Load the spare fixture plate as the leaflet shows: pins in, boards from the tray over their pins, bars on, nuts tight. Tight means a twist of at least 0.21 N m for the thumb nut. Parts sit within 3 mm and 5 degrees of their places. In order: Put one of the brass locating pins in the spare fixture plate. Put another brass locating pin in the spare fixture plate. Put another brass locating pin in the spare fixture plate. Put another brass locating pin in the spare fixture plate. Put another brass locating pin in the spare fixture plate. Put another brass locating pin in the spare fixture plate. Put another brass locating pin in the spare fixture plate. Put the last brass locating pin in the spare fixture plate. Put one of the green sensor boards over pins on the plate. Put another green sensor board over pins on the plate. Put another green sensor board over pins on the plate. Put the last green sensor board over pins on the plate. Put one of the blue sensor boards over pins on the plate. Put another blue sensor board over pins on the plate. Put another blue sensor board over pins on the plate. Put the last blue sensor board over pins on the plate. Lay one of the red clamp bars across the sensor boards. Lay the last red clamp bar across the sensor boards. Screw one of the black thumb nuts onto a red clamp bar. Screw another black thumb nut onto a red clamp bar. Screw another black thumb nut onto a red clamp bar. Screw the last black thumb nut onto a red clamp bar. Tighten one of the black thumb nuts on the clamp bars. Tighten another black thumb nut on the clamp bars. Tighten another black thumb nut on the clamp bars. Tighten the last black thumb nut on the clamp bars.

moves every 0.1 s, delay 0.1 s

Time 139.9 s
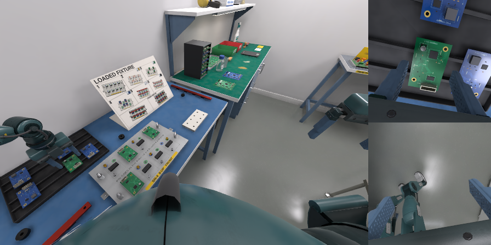C546 R607569305500600500596500472110e637540241 L377627318500600500556500583061e369541249

L501512500
L501508500
L500504500500500500460
L500502500500500500460
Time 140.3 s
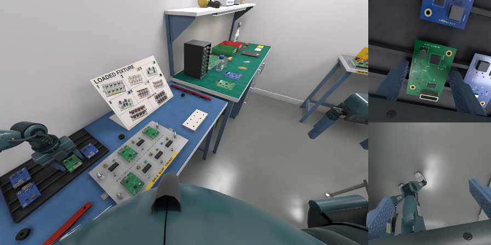C546 R607569305500600500596500472110e637540241 L378631318500600500556500583061e370543251

L500501500500500500460
L500500500500500500490
L500499500500499500490
L503491501500496500490
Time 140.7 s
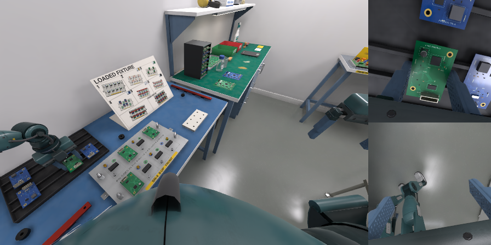C546 R607569305500600500596500472110e637540241 L377632318500600500556500583051e370543251

L510482503500492500500
L524481506500481500500e500493503
L537484509500469500500e503494513
L543488510500463500500e505497518
